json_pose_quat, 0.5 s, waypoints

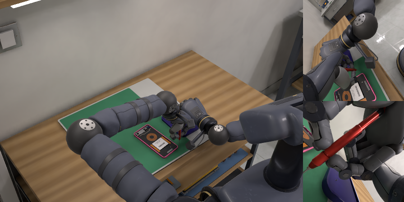R 624 -60 835, 77 -5 -64, 62 31 72, 0, tips 35 65 102, 21 42 64, 5 40 64, -10 38 59, -22 38 55. L 495 14 836, -2 16 -99, -35 92 16, 0, tips 16 -36 106, 19 -57 108, 7 -44 67, -10 -41 60, -22 -41 55. Base. Camera -283 470 1796, 69 -31 -66, -39 -92 2
{"right": {"position": [0.624, -0.060, 0.835], "rotation": [0.356, 0.541, 0.725, 0.234], "gripper": 0.000, "thumb": [0.035, 0.065, 0.102], "index": [0.021, 0.042, 0.064], "middle": [0.005, 0.040, 0.064], "ring": [-0.010, 0.038, 0.059], "little": [-0.022, 0.038, 0.055]}, "left": {"position": [0.495, 0.014, 0.836], "rotation": [0.004, -0.177, 0.981, 0.080], "gripper": 0.000, "thumb": [0.016, -0.036, 0.106], "index": [0.019, -0.057, 0.108], "middle": [0.007, -0.044, 0.067], "ring": [-0.010, -0.041, 0.060], "little": [-0.022, -0.041, 0.055]}, "base": [0.000, 0.000, 0.000]}

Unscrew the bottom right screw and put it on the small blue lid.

{"right": {"position": [0.624, -0.061, 0.835], "thumb": [0.034, 0.065, 0.102], "index": [0.021, 0.042, 0.065], "little": [-0.022, 0.037, 0.055]}, "left": {"position": [0.490, 0.012, 0.834], "rotation": [-0.006, -0.177, 0.981, 0.081], "thumb": [0.017, -0.040, 0.104], "index": [0.019, -0.054, 0.106], "little": [-0.021, -0.041, 0.055]}}
